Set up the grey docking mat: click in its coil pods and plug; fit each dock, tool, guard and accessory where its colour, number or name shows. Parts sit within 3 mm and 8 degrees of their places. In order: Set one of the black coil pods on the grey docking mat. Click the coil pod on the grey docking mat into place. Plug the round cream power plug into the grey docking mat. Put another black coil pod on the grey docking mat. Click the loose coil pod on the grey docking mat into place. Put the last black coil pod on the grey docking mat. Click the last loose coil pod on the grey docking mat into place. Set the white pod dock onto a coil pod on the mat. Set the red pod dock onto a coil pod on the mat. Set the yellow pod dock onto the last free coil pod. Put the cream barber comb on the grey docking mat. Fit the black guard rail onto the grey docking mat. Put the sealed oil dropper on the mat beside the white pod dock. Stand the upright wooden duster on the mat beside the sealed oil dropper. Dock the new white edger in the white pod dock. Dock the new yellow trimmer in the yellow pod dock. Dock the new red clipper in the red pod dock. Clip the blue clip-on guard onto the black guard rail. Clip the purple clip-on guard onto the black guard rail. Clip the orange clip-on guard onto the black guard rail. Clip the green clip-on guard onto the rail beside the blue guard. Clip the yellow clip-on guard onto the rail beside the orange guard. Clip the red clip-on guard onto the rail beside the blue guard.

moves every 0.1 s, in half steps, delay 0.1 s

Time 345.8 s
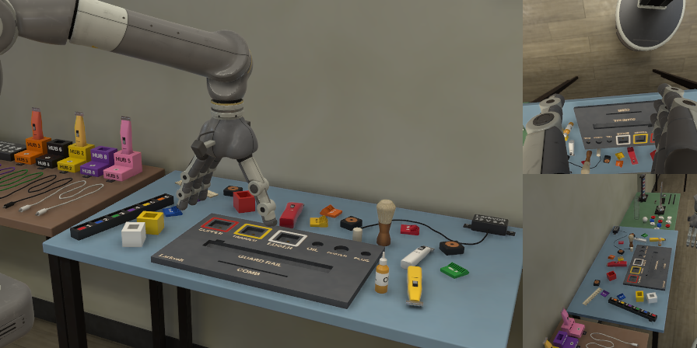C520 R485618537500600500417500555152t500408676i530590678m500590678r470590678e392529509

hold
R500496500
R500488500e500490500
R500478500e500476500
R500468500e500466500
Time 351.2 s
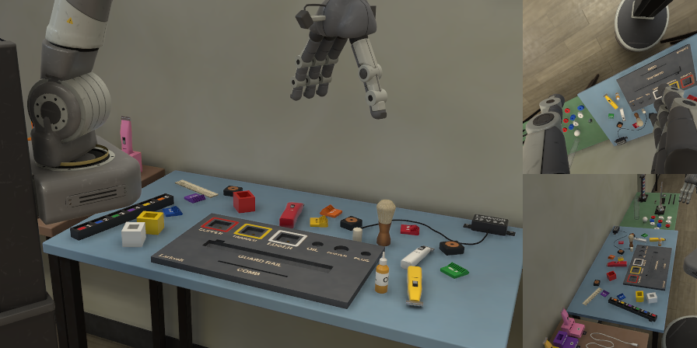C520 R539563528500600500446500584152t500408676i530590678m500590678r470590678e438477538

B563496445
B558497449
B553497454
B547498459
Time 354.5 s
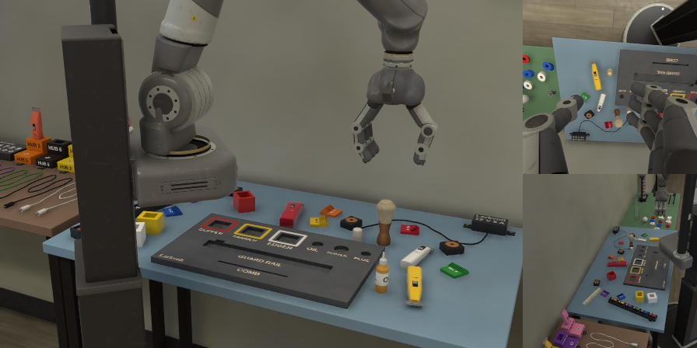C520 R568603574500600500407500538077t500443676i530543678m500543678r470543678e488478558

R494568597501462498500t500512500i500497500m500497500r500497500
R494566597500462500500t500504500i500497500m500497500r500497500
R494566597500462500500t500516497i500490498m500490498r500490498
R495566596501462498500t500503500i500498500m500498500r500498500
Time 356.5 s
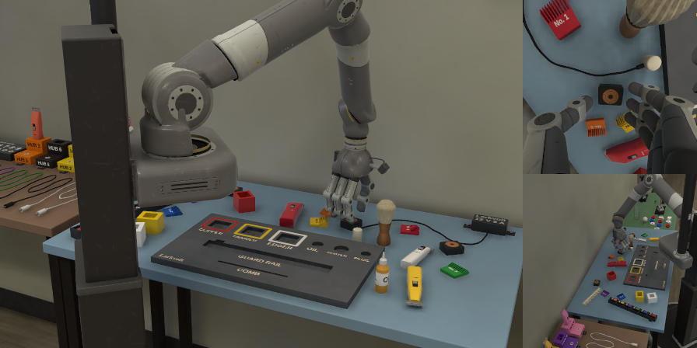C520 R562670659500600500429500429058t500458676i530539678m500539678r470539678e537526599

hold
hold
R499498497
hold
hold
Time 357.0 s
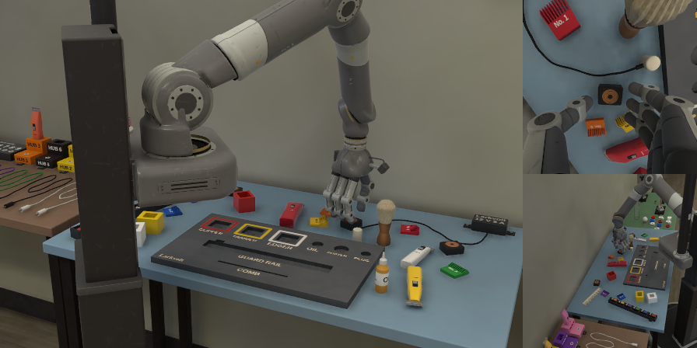C520 R562670659500600500429500429058t500458676i530539678m500539678r470539678e537526599

hold
R500512500
R500524500
R500530500
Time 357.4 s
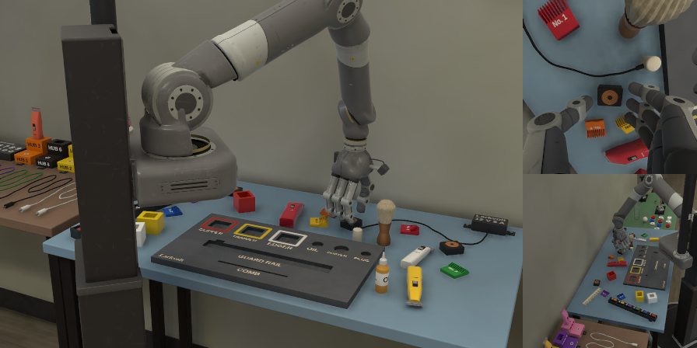C520 R562672659500600500429500429058t500458676i530539678m500539678r470539678e537527599

R500526500
R498516499
hold
hold
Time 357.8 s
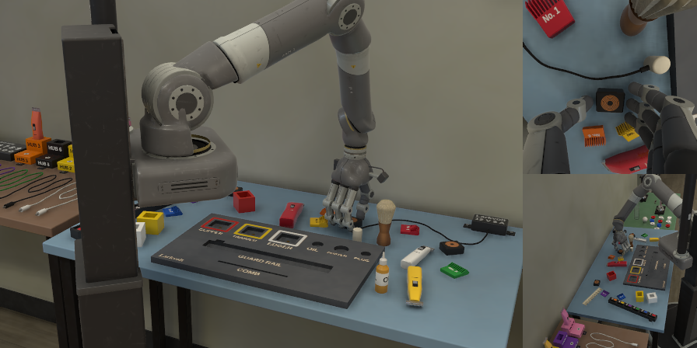C520 R562676659500600500429500430058t500458676i530539678m500539678r470539678e539530601

hold
Rt500508500i500492500m500492500r500492500
Rt500502500i500499500m500499500r500499500
Rt500505499i500497499m500497499r500497499
Rt500505500i500495500m500495500r500495500
Ri500495500m500495500r500495500
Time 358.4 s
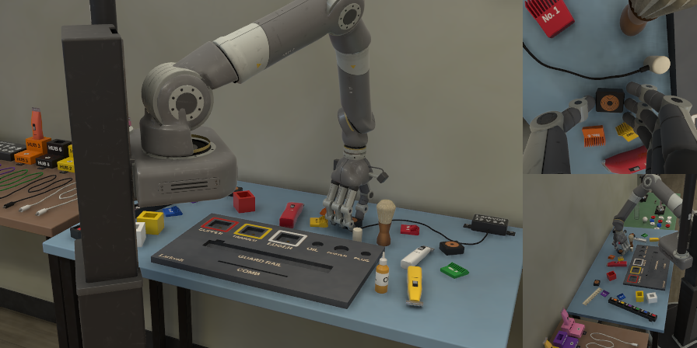C520 R562676659500600500429500429051t500462676i530536678m500536678r470536678e539530601

Rt500499500i500496500m500501500r500496500
Rt500501500i500501500m500499500r500501500
Rt500504499i500499500m500497499r500499500
Rt500508498i500498499m500495499r500498499
Rt500508498i500497499m500495499r500497499
R500492500
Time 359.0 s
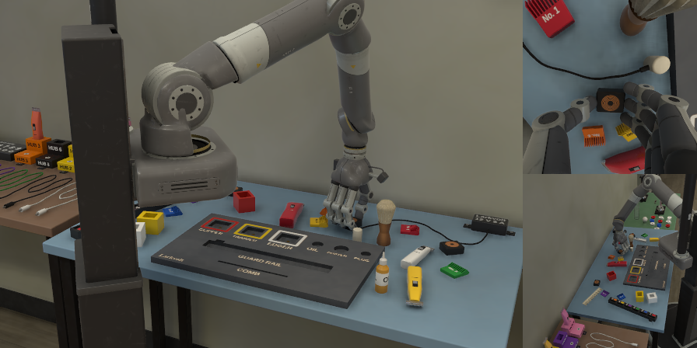C520 R562676659500600500429500429046t500466675i530531677m500535678r470531677e539530601

R498478499i500498500m500493499r500498500
R481464493500510500500t500506499
R452452487500526500500
R422456482500540500500i500498500m500492499r500499500
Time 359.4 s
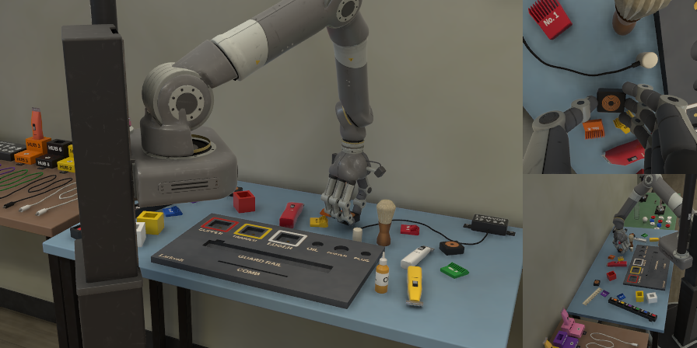C520 R559670658500600500425500434045t500467675i530529677m500535678r470528677e537526600

R401472477500550500500
R392484473499556502500
R390490472499558502500
R390492472499558502500t500507499m500491498r500499500
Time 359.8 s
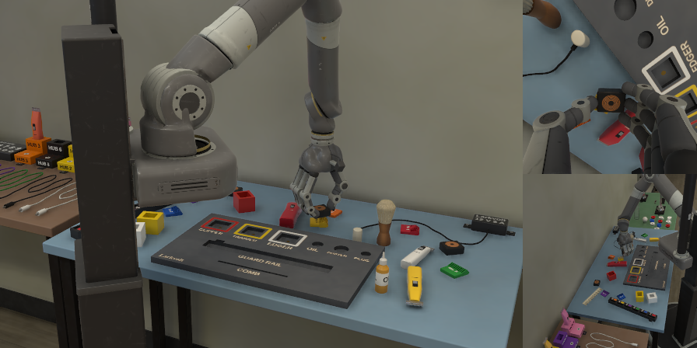C520 R537665653500600501405500468045t500467675i530528677m500535679r470528677e525512603

R390492472499558502500
R390492472499558502500
R389494471499560502500
R396504474499556502500
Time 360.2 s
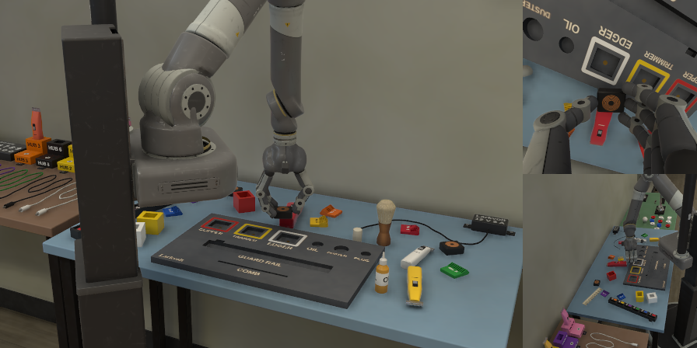C520 R512663646500600501401500513045t500467676i530528677m500535679r470527677e508502610

R409520477500548500500
R437532485497532501500
R471534494499514502500
R497526498
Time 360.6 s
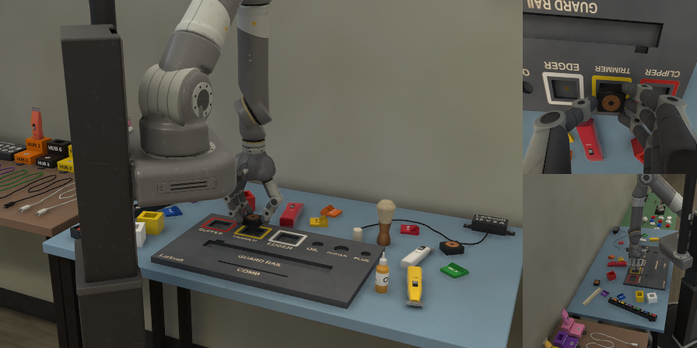C520 R495668642500600500409500542045t500467676i530528677m500535679r470527677e492501621

hold
hold
hold
R500500500
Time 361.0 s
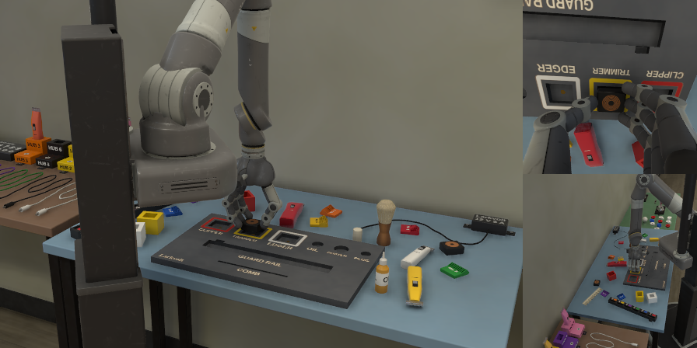C520 R495670642500600501409500542045t500467676i530528677m500535679r470527677e492504624

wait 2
R499500502
hold
R500500500
hold
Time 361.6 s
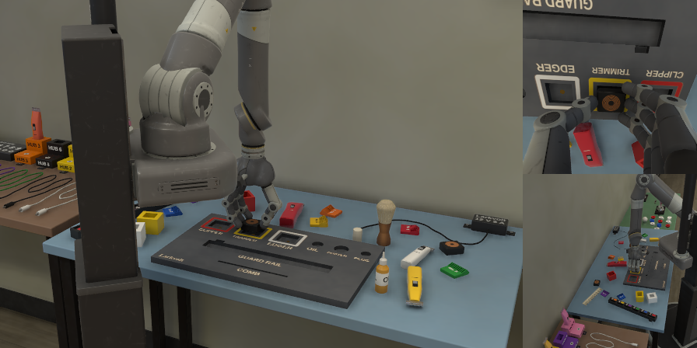C520 R495670642500600500409500542045t500467676i530528677m500535679r470527677e492504625

hold
R499502497504502498500
R500504496507502497500
R500504496508502495500
R502506497
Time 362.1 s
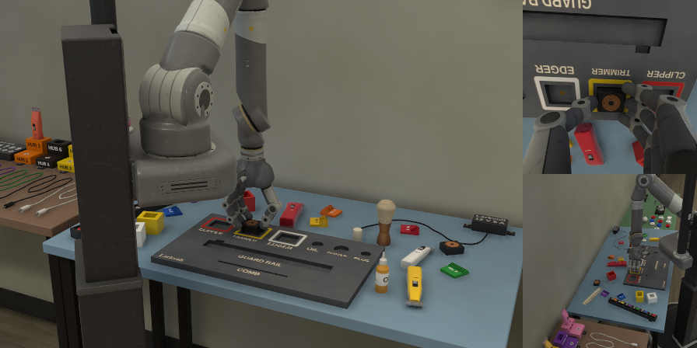C520 R495671642501600504410500543045t500467676i530528677m500535679r470527677e490504626

R501510498504500498500
R500512500
hold
hold
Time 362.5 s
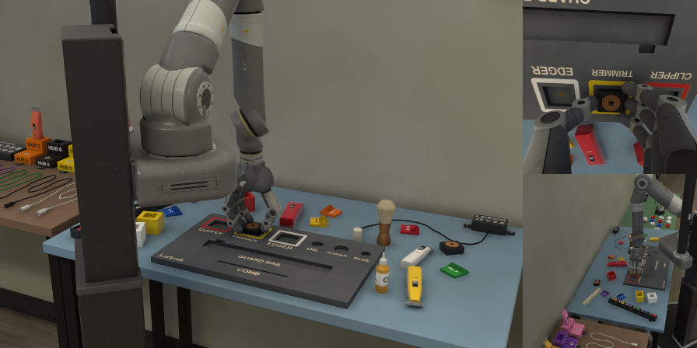C520 R495673641503600506410500544045t500467676i530528677m500535679r470527677e486506629

hold
Rt500505499m500492499
Rt500502500m500497500
Rt500499500i500501500m500501500r500501500
Rt500498500i500503500m500502500r500503500
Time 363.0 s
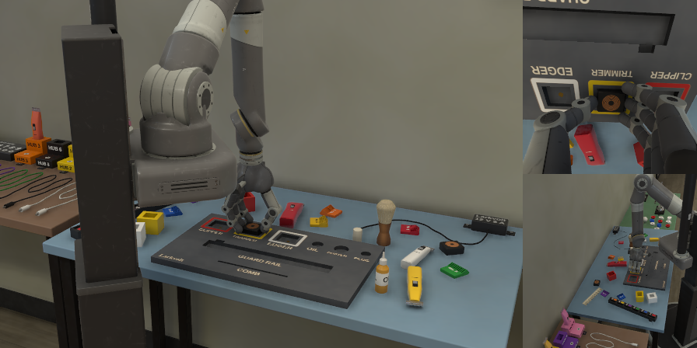C520 R495673641503600506410500544046t500466676i530528677m500536679r470527677e486506629

Rt500497500i500504500m500503500r500504500
Rt500496500i500505500m500504500r500505500
Rt500494500i500508501r500508501
Rm500500499r500507501
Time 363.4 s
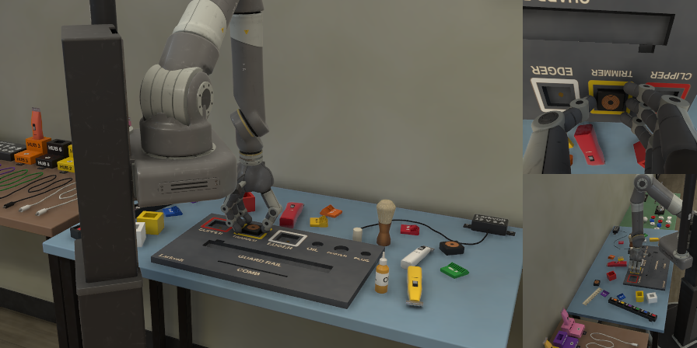C520 R495673641503600506410500544053t500463676i530532677m500539679r470532677e486506629

Rt500497500i500506501
Ri500505500r500503500
R500500500i500505501
R500490500i500505501
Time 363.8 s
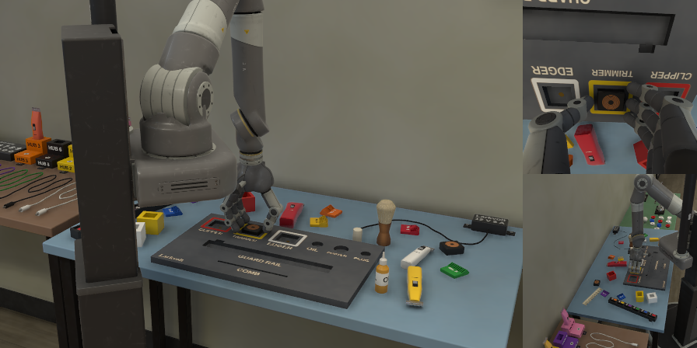C520 R495673641503600506410500544056t500460676i530537678m500539678r470538678e486506629

R496478502
R478480512496500502500i500500499
R461490521491500504500i500498500
R459502524491500504500i500498500
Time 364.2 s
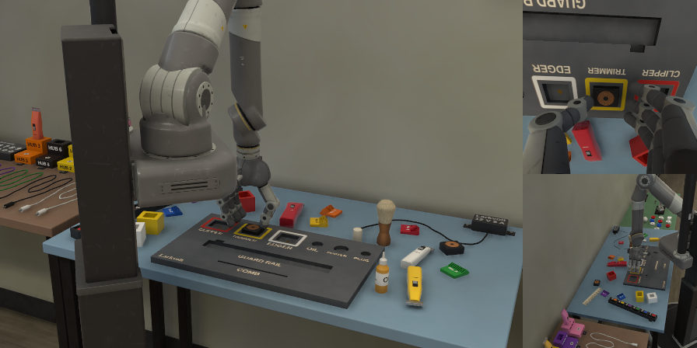C520 R492670643502600504410500544056t500460676i530540678m500539678r470538678e486503626

R465510518493500503500
R480516509
R494518501
R497524501
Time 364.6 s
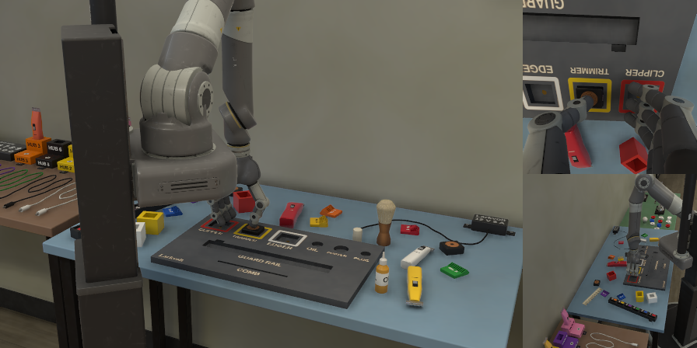C520 R486671646501600500410501544056t500459676i530539678m500539678r470538678e483505629

R500528500
R500526500
R500526500
hold
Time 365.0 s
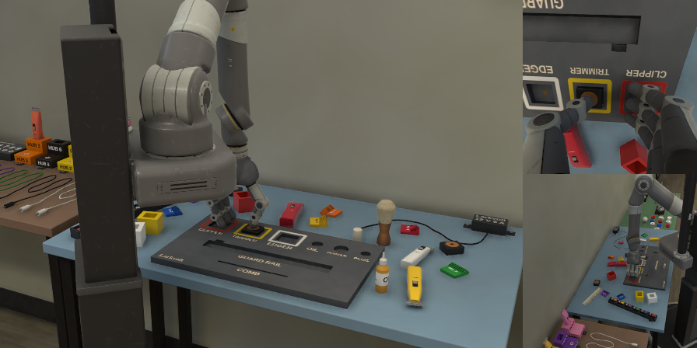C520 R486672646504600498410504544056t500459675i530539678m500539678r470538678e479505631

R500524500t500500502
hold
Rt500500503
R500522500
R500512500
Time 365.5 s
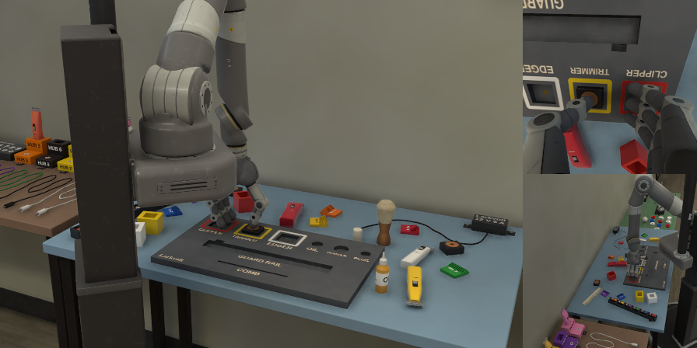C520 R486672646504600498410505544056t500459675i530539678m500539678r470538678e478506632

R500500500
R501488498
R503480499
R501484498t500500499
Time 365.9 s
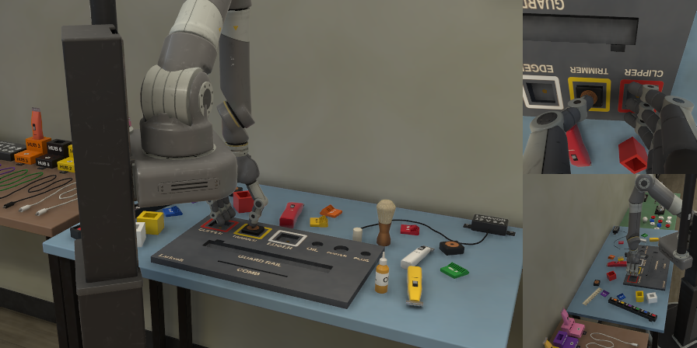C520 R486670646502600499410502544056t500459677i530539678m500539678r470538678e481504629

hold
hold
Rt500500499
Rr500501500
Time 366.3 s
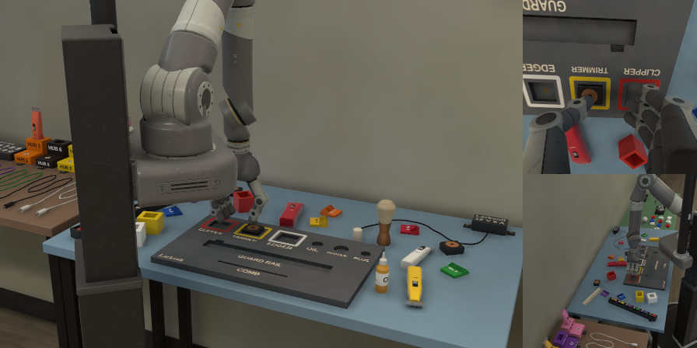C520 R486668646500600500410500544056t500459676i530539678m500539678r470538678e483502627

Rt500492502i500512502m500507502r500513503
R500500500t500475505i500536502m500524504r500540502
Rt500460503i500565491m500541502r500563492
Rt500457498i500571477m500542498r500569476
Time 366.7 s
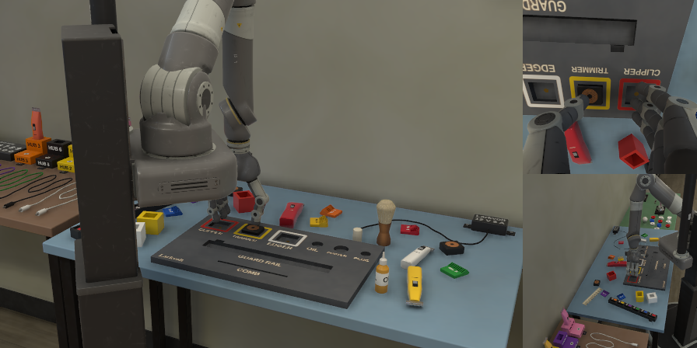C520 R486668646500600500410500544086t500445680i530563682m500554682r470565682e484502627

Ri500547478m500528496r500544480
Rt500483495i500520487r500522486
Rt500493497i500508494r500508493
hold
